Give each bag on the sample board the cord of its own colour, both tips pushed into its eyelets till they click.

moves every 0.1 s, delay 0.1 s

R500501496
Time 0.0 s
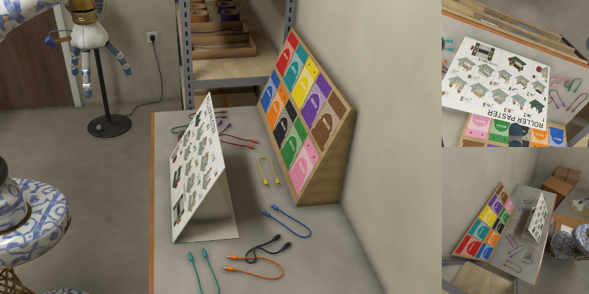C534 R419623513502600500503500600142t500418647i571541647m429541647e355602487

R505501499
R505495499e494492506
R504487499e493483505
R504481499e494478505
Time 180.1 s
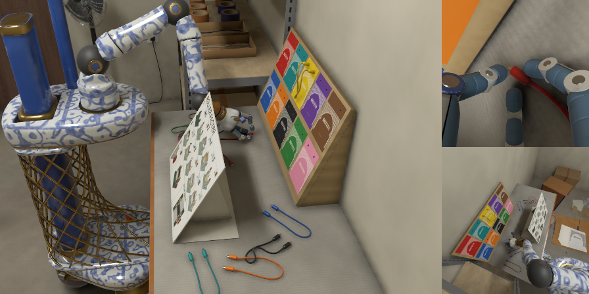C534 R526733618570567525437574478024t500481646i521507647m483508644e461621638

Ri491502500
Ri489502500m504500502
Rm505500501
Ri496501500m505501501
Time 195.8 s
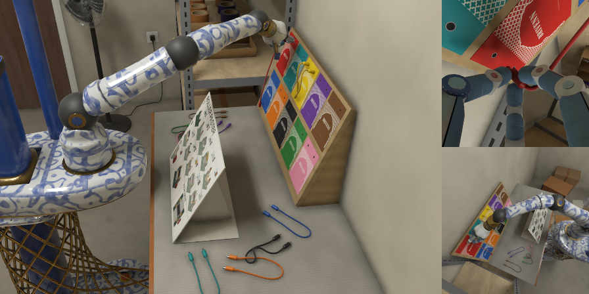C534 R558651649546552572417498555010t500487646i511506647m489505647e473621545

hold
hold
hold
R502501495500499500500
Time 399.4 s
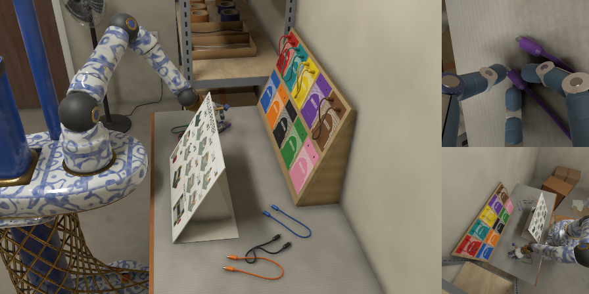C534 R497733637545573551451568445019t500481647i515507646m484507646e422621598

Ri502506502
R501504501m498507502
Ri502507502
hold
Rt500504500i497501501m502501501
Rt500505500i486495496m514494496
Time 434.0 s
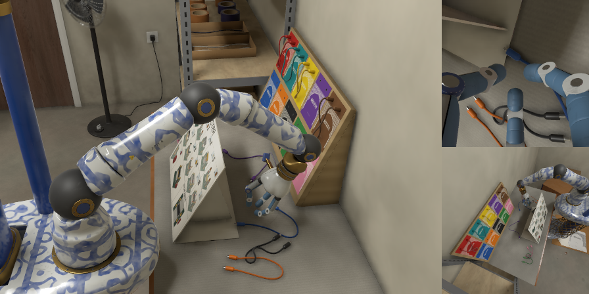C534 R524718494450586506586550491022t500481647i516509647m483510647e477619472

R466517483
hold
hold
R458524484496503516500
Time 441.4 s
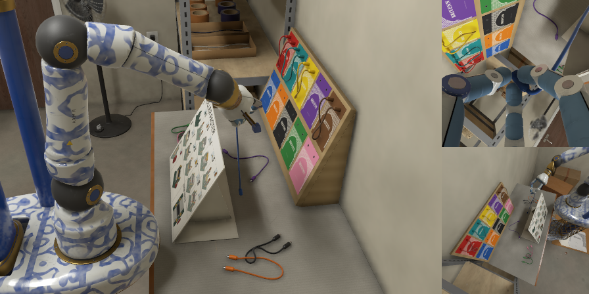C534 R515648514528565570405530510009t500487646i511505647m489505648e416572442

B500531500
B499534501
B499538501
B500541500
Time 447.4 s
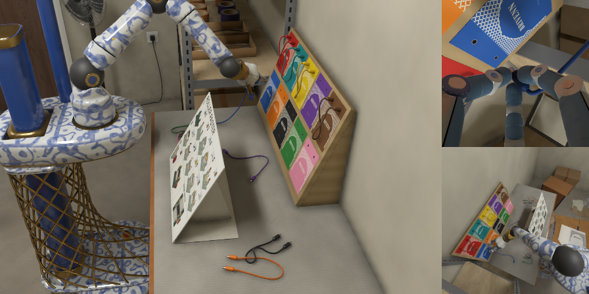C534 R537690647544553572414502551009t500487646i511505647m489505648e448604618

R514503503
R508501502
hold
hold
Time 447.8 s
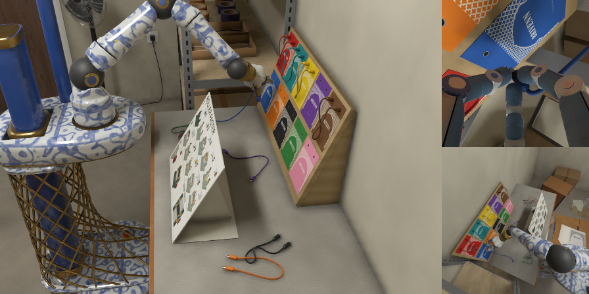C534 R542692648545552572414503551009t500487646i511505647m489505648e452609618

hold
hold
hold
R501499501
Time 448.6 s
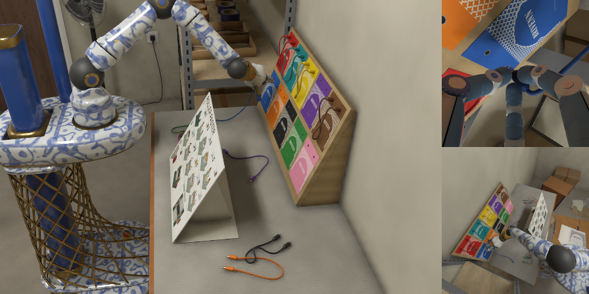C534 R542692649545552572414503552009t500487646i511505647m489505648e452609618

hold
hold
hold
hold
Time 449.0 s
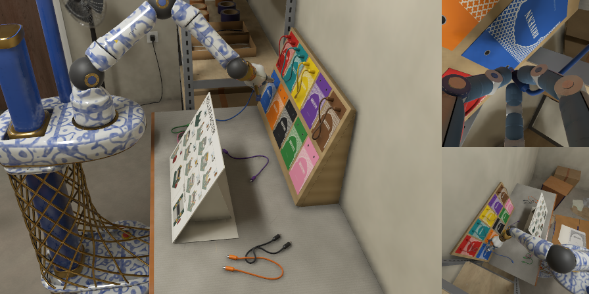C534 R542692649545552572414503552009t500487646i511505647m489505648e452608618

hold
hold
hold
hold
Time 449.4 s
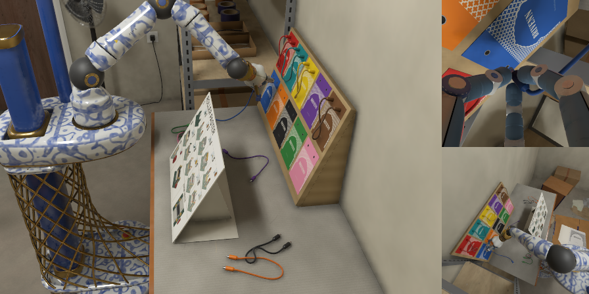C534 R542692649545552572414503552009t500487646i511505647m489505648e452608618

hold
hold
hold
hold
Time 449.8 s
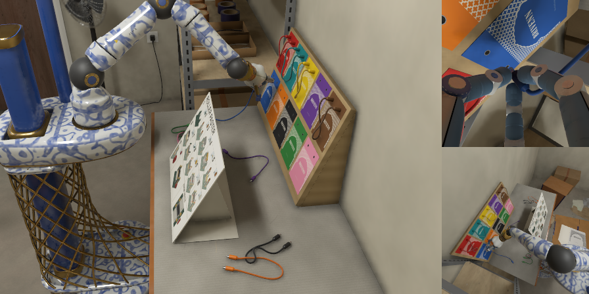C534 R542692649545552572414503552009t500487646i511505647m489505648e452608618

hold
hold
hold
hold
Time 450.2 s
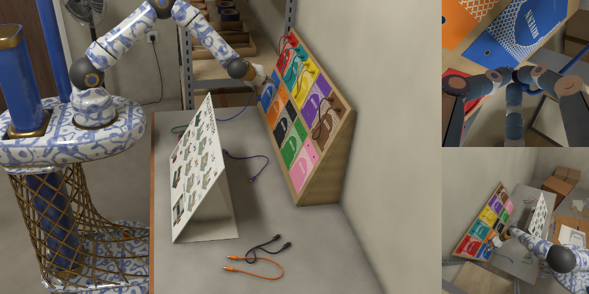C534 R542692649545552572414503552009t500487646i511505647m489505648e452608618

hold
hold
hold
hold
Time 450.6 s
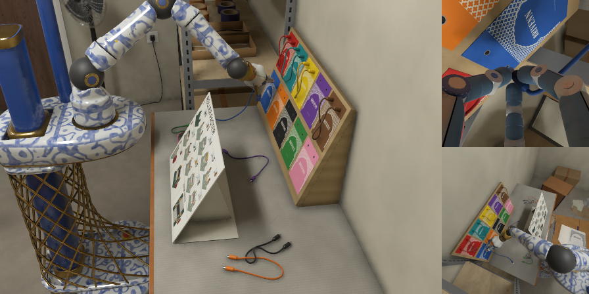C534 R542692649545552572414503552009t500487646i511505647m489505648e452608618

hold
hold
hold
hold
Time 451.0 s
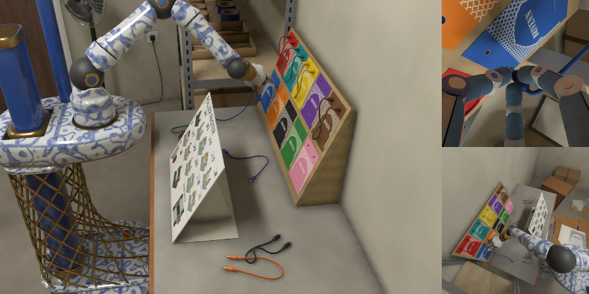C534 R542692649545552572414503552009t500487646i511505647m489505648e452608618

hold
R509500495
R517500491
R515502493
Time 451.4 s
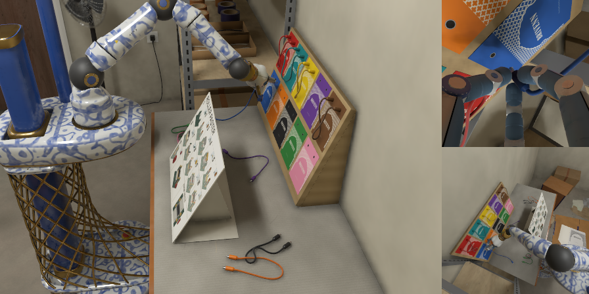C534 R545692647545552572414503552009t500487646i511505647m489505648e453609618

R508501496
R503500499
R501500500500500499500
hold
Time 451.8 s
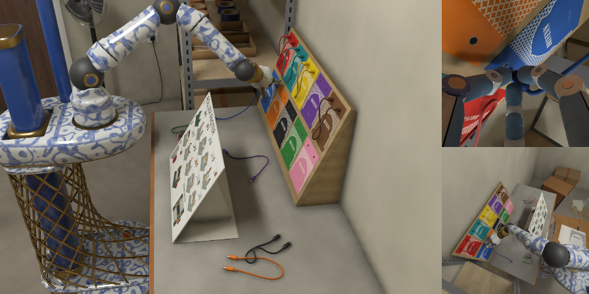C534 R548692646545552572414503552009t500487646i511505647m489505648e456612616

hold
hold
hold
R502500500
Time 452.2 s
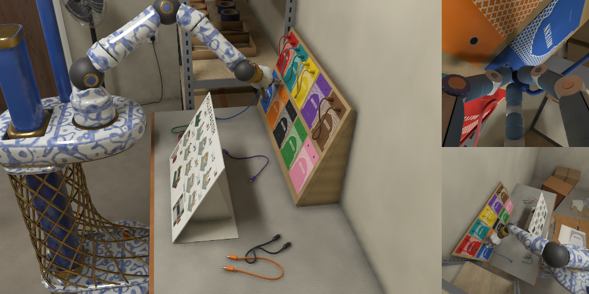C534 R548692646546552572414503552009t500487646i511505647m489505648e456612616

R503501501501499500500
R504501502
R504501502
R502501502
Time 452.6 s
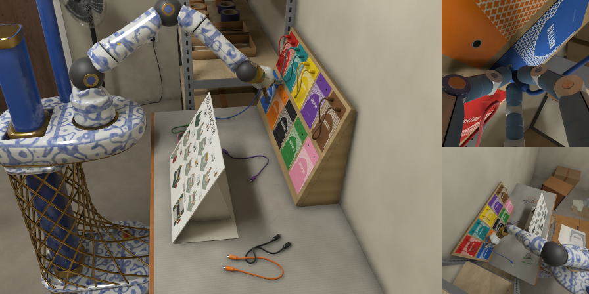C534 R550693647545551573414503551009t500487646i511505647m489505648e457614616

R502501502
R502500502
R502500501
hold
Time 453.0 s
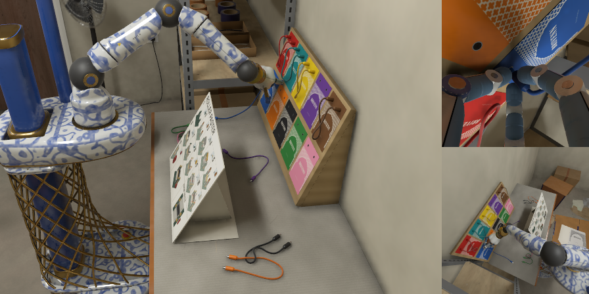C534 R551693647545551573414503551009t500487646i511505647m489505647e457615616

hold
hold
R501501501
R502502501
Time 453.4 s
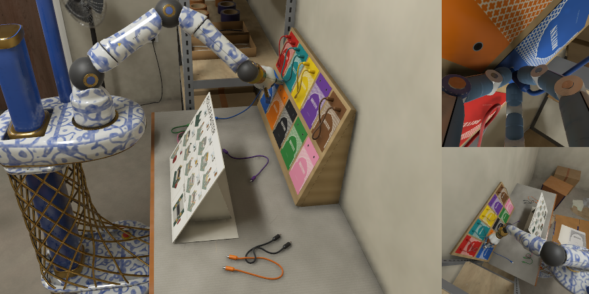C534 R551693647545551573414503551009t500487646i511505647m489505648e457615616

R503501501
R503500500
R503501500
R503502500
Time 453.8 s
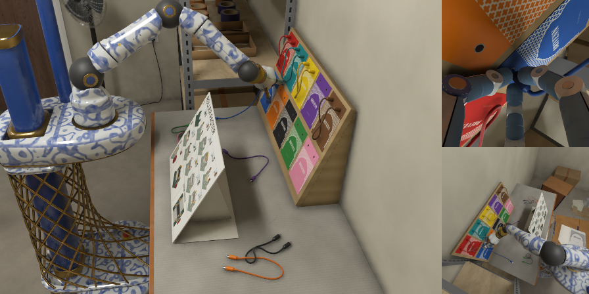C534 R551693648545551573414503551008t500488645i510506647m489505648e458615616

R502502500t500497502
R501503500t500495503
R502502501t500493504
Rt500491504
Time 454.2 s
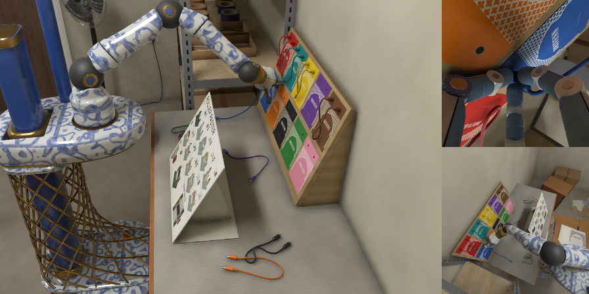C534 R551693647545551573414503551008t500489646i510506647m488506648e458616616

Rt500489504
Rt500487504
hold
hold
R504502501
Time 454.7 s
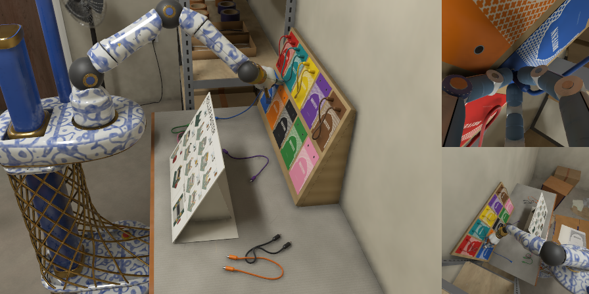C534 R551693647545551573414503551008t500488646i510505647m488505648e458616616

R505502501
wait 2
Rt500499500i495499498m505499498
Rt500500501i500499500m500499500
Rt500499500i501500500m499500500
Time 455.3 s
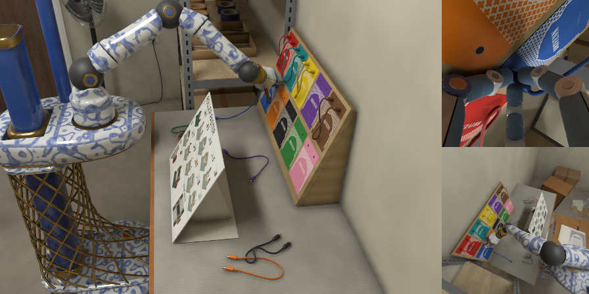C534 R552693647545551573414503551008t500489645i511506647m488506648e458616616

Rt500496501i502501500m499501500
Rt500493502i502502500m498502500
Rt500492502i503502500m498502500
Rt500489503i503502500m497502500
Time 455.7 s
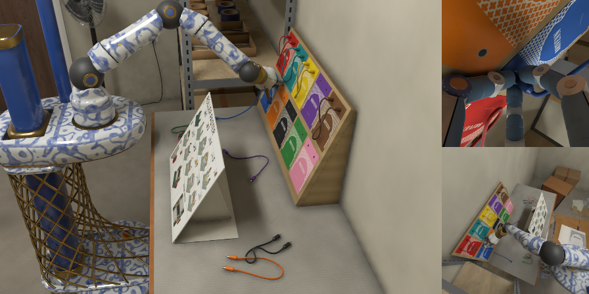C534 R552694647545551573414503551010t500491644i513506647m486507648e458616616

R502501501t500488503
Rt500487504
Rt500487504
R502500501498505497500t500486505
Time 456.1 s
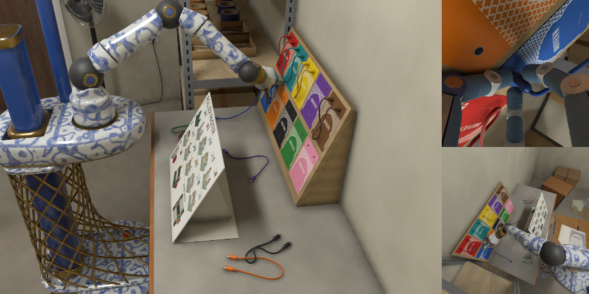C534 R552694648545551573414503551015t500488643i515508647m484508648e458616616

R498499502496514492500t500485505
R495499504493522488500t500484506e471481530
R494501505491526486500t500486505e465490543
R494503506491528486500e462503552
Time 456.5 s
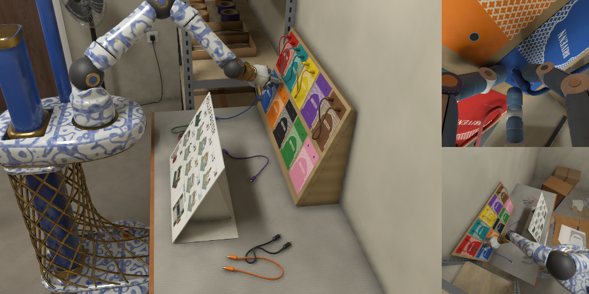C534 R550693649568548556430518569021t500481646i516508647m484508648e450610623

R494504505492527486500e460518559
R495502504494520489500t500497501
R497499502497510495500t500507499i501501500m499501500
R499499499499504498500t500510498i500501500m500501499
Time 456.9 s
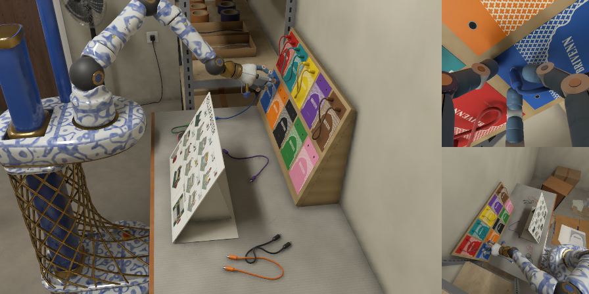C534 R549694650588539526459535585027t500472649i515508647m484508648e435615644

R500500499
hold
hold
hold
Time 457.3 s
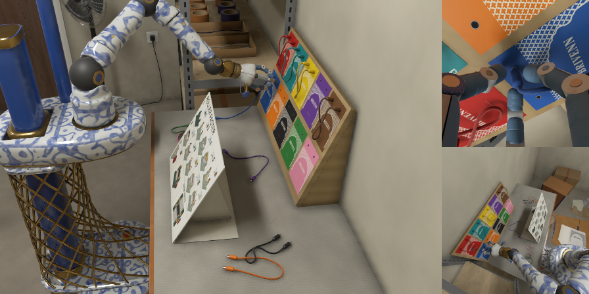C534 R549694649589539524461535585021t500481647i516509647m484509647e433616646

hold
hold
R500500500
Rm501500500
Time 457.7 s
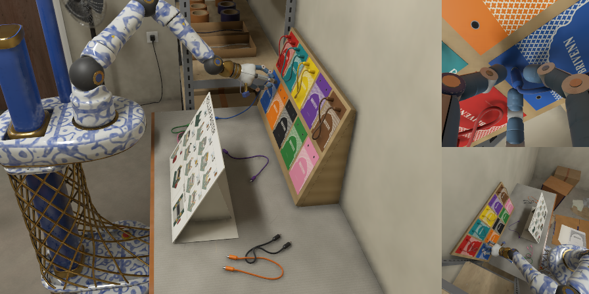C534 R549694649589539524462535585021t500481647i516509647m484509647e433616647

hold
hold
hold
hold
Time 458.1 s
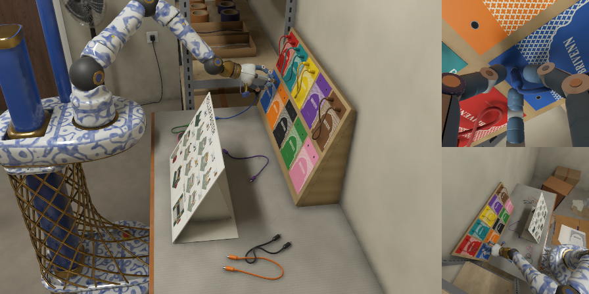C534 R549694649589539524462535585020t500481647i516509647m485509647e433616647

hold
Rt500501500i498499500m501499500
Rt500505500i495497500m505497500
Rt500505500
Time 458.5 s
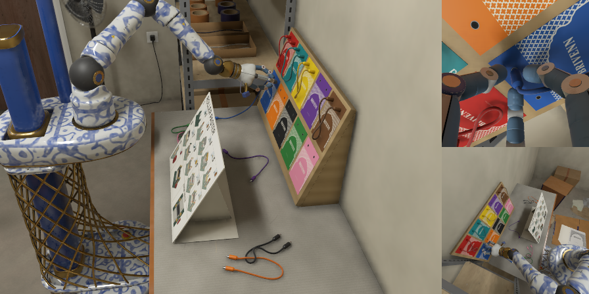C534 R549694649589539524462535585019t500482647i515509647m485509647e433616647

Rt500505500i495497500m505497500
Rt500502499i496498498m503498498
Rt500506497i491495495m509495495
Rt500510495i485492491m515492491
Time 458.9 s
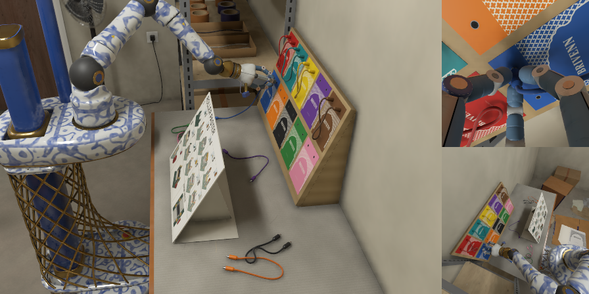C534 R549694650589539524462535585010t500488646i511506647m488506647e433616647

Rt500514493i480489488m519490488
Ri481490488
R501500500
R502501500
R504501500
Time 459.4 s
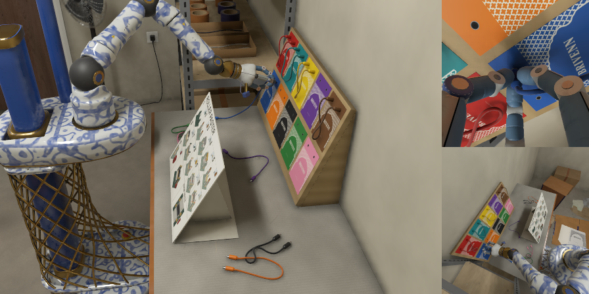C534 R549694650589539524462535585006t500490645i510505646m490505646e434616647

R505501501
R506502501
R506502501
R506502501
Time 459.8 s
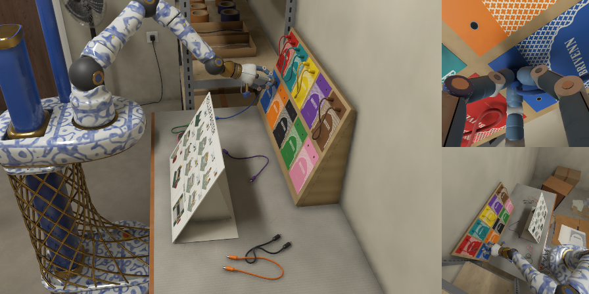C534 R549694650589539524462535585006t500490645i510505646m490505646e434617647

R506502501
hold
hold
R500500500
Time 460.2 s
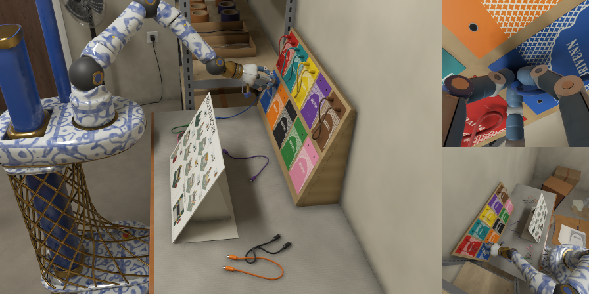C534 R550695650589539524462535585006t500490645i510505646m490505646e435617646

R496499500
R496498500
hold
hold
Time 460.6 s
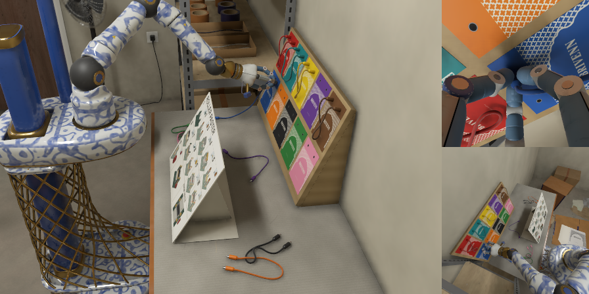C534 R550695650589539524462535585006t500490645i510505646m490505646e434617647

R499499500t500512494
R500500500t500507496i487494492m513494492
Rt500498499i498500497m502500497
R498499500t500492501i505504500m495504500
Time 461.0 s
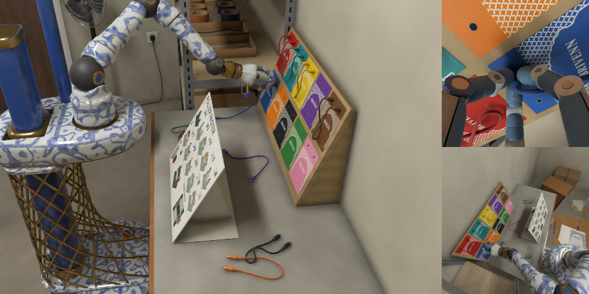C534 R550695650589539524462535585006t500490646i510505646m489505646e434617647

R496498499t500492501i506505500m494505500
R493496498t500493501i506505501m494505501
R486493495501500501500t500498501i503502501m497502501
R478489492503501504500
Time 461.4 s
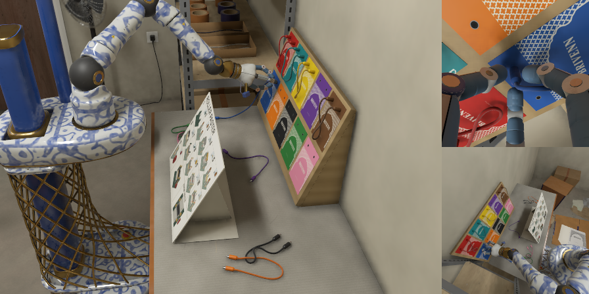C534 R548694649589539524462535585021t500481646i516509646m484509646e433616647

R475487490509505513500t500501500
R475488491515510521500
R478492493517513525500
R480496496516514526500
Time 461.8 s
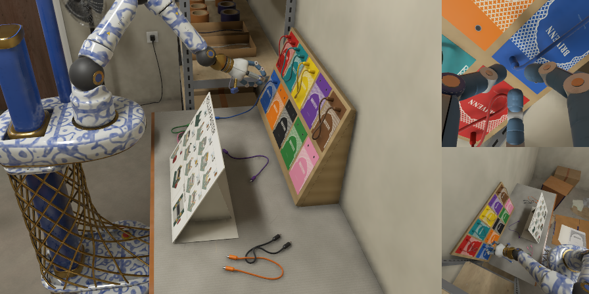C534 R538689646583551523464517592022t500481647i517510647m483510647e429600636

R482501498515515526500
R483505499514517525500
R484509500512518525500
R484513502511519525500
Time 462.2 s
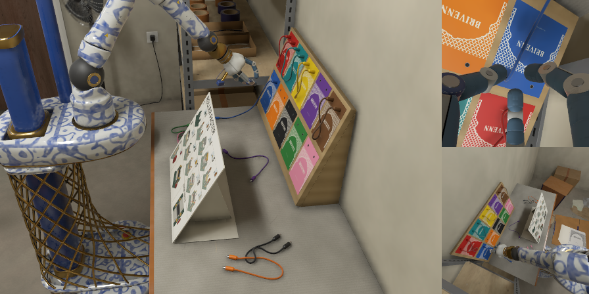C534 R529691644565574520487485598022t500481647i517510647m483510647e432589615

R484514503510521525500
R483515504508522524500
R483516503506523524500
R483516503505524524500
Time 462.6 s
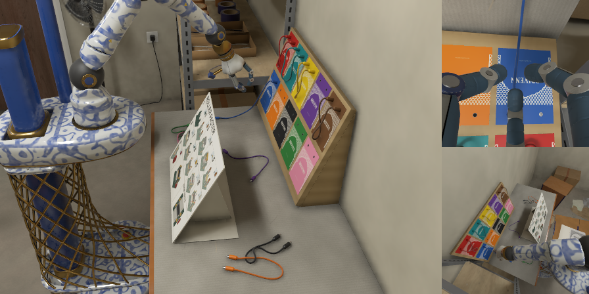C534 R521697645540590515526473593022t500481647i517510647m483510647e439590606

R484516503503524523500
R484516503500524522500
R484516503498525522500
R484516502497525521500
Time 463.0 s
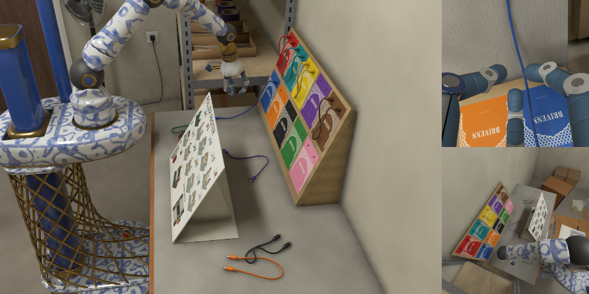C534 R512704646511599509565486575022t500481647i517510647m483510647e446597609

R484516502494525520500
R484517503492525520500
R487519503491525520500
R490519502490523518500
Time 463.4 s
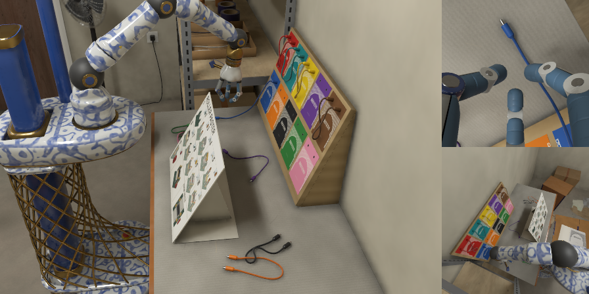C534 R504712647482598501589516543022t500481647i517510647m483510647e453608615

R495517501490519515500
R498514500491514511500
R500509500495507506500
R500503500
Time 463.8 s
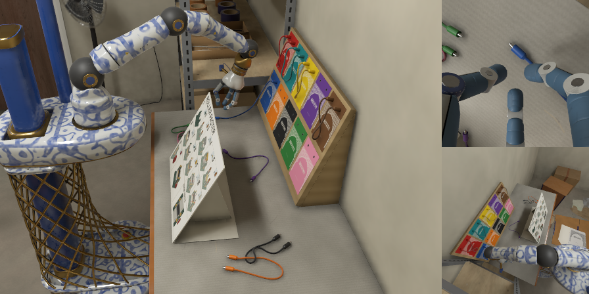C534 R501719648459591496590541512022t500481647i517510647m483510647e461625620

hold
hold
R495512501500502506500
R490524502500503512500
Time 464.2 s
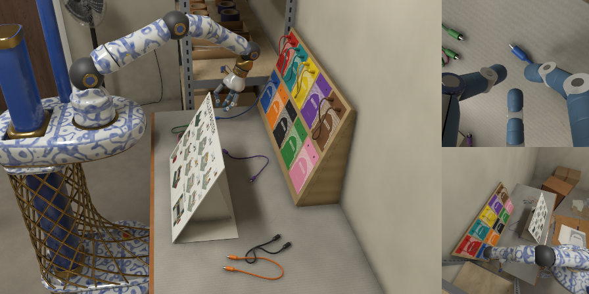C534 R501720648458590495590543510022t500481647i517510647m483510647e461627620

R490527503499503513500
R490525502499503511500
R492520501500502507500
R495514500
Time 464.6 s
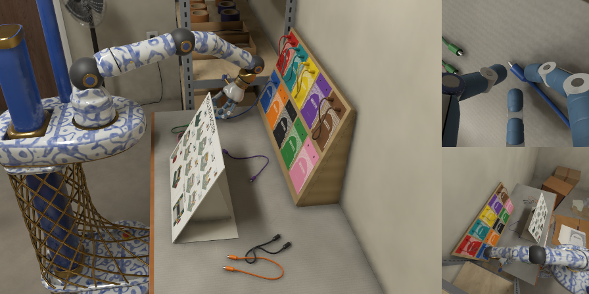C534 R496730649442581497581558505022t500481647i517510647m483510647e466644620

R497507500
Ri501503501
Ri502505502m499504502
Rm499505502
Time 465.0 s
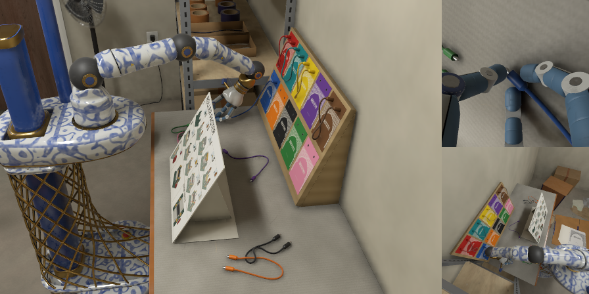C534 R495733649440580497580560505018t500481647i515506645m484506645e466647620

Rt500505500i489496499m512496499
Ri486496497m514497497
Ri488497498m511498498
R499502500t500503500i492502499m507502499
Rt500504499m507503499
